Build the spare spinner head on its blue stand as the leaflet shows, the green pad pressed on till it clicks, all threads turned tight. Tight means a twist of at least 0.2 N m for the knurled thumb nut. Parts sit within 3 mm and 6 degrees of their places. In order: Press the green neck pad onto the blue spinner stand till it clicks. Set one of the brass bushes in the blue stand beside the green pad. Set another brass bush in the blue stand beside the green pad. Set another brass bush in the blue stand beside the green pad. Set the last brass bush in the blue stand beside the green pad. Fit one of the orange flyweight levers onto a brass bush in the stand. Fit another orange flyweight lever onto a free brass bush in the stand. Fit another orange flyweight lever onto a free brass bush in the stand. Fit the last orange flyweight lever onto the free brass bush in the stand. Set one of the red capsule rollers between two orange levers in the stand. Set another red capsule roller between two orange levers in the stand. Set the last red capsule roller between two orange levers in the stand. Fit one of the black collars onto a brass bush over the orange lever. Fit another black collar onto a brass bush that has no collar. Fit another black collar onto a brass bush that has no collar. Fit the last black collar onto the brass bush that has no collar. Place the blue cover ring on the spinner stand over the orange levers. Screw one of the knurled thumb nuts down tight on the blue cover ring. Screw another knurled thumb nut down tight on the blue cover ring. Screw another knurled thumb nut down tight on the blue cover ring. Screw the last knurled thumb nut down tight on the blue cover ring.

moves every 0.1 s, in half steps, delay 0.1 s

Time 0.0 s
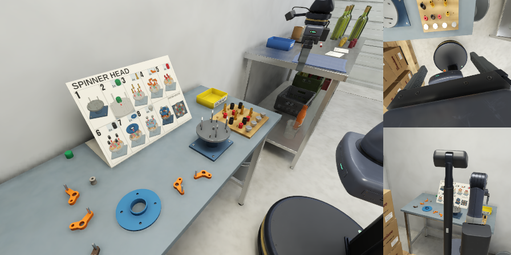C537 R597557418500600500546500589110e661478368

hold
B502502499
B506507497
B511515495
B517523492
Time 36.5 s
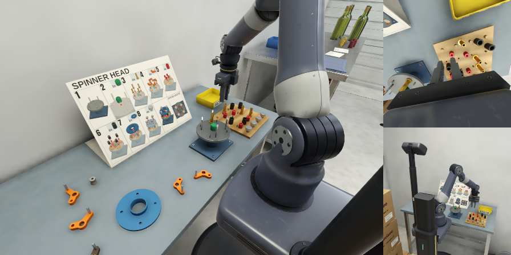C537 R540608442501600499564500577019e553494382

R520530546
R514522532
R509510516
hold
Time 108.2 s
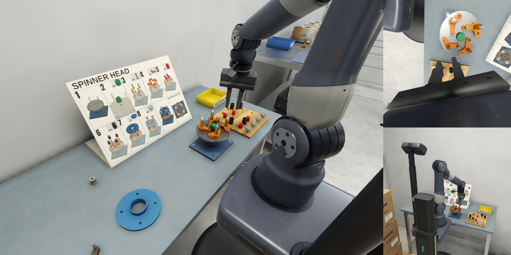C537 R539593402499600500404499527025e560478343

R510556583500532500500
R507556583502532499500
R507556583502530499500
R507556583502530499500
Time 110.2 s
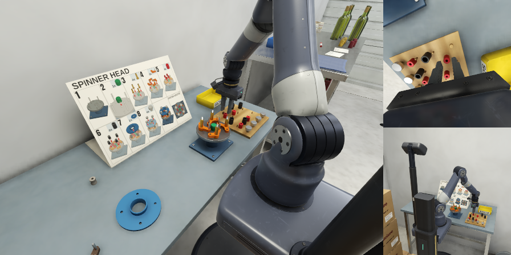C537 R543620438500600500427500568025e553496385

R500500500
R500500500
R500508500
R502520499
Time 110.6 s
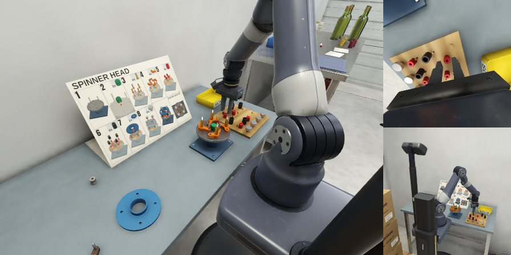C537 R543621438500600500427500568025e553496386

R502524499
R502518499
R499510498
hold
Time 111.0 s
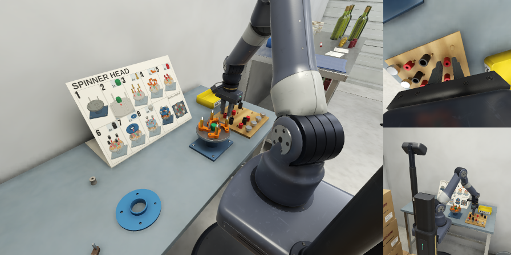C537 R543625438500600500427500568025e553498388

hold
R502498499500500500475
hold
R502500499
hold
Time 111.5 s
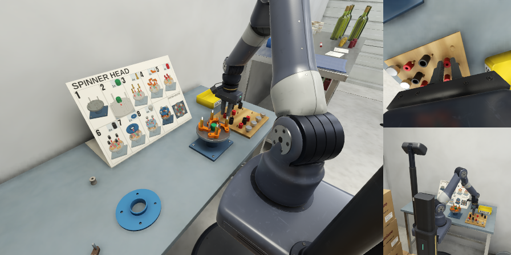C537 R543625438500600500427500568017e553498388

hold
hold
R500480497
R498456494500502500500
R492438478500510500500
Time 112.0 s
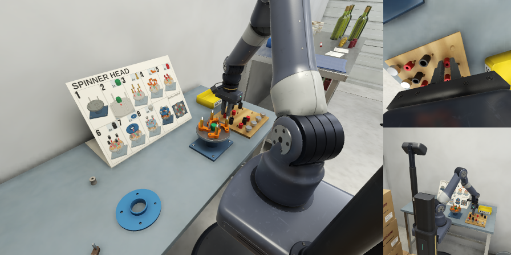C537 R543622438500600500427500569016e553496385

R487434456500520500500
R481438437500526500500
R475444424500528500500
R471452419498528501500
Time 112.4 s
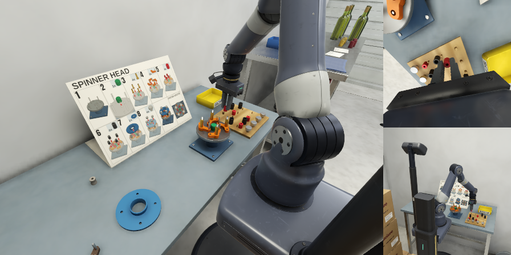C537 R539608427500600501439500579016e553486369

R472458417498528501500
R472462414497530500500
R472464417497528500500
R474468425498524501500
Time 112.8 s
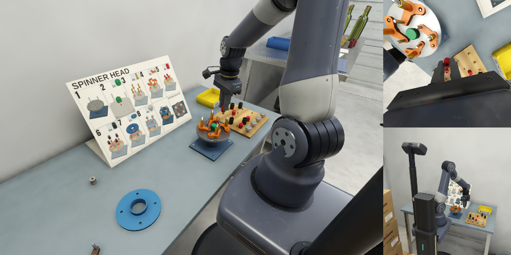C537 R533599410500600500457500590016e555480352

R479472434500522500500
R486486452500514500500
R489498468498508501500
R494502484498504501500
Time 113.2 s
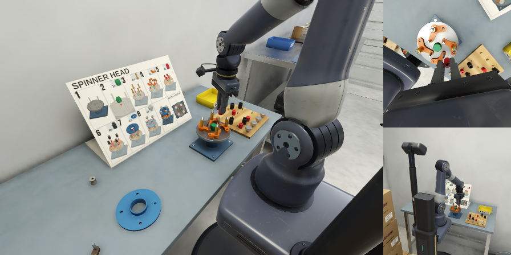C537 R528595397500600501470500595016e558478342

hold
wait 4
R501500502
hold
hold
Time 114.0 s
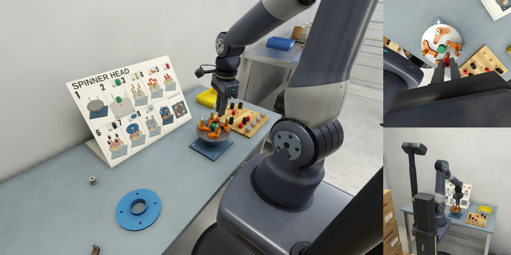C537 R528595396500600500471500596016e558478342

R500500500
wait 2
R500504503
R501506504
R501508504
R501508502
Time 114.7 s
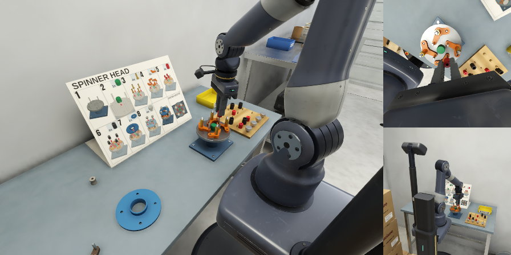C537 R528596396500600500471500596016e557479344

R500510500
R500508500
R500508500
R502508499
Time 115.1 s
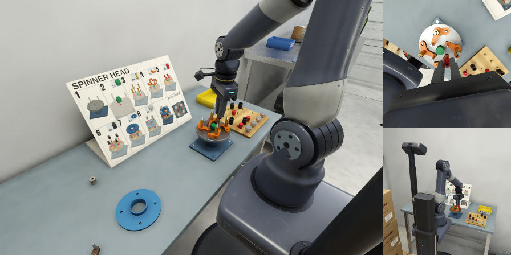C537 R528598397500600500471500596016e556479345

hold
hold
hold
R500512500
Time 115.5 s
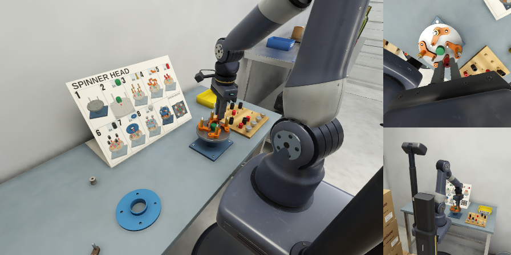C537 R528599396500600500471500596016e556479346

R500524500
R499526498
R499518498
hold
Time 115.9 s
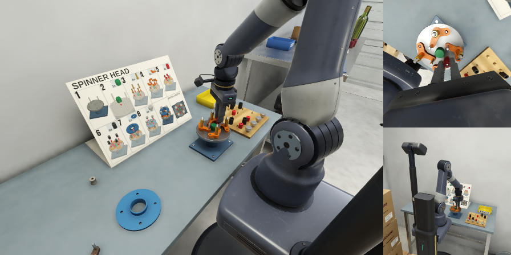C537 R527604396500600500471500596016e554480349

R502502499
hold
hold
R500500500500500500510
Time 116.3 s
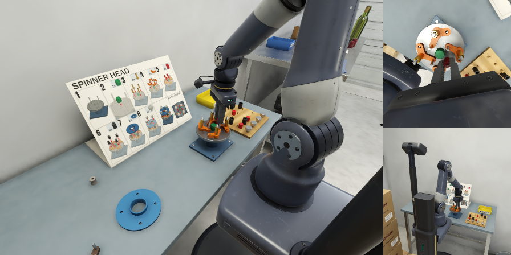C537 R528604396500600500471500596016e554480349

R500500500500500500507
hold
hold
R501496502
R503476500
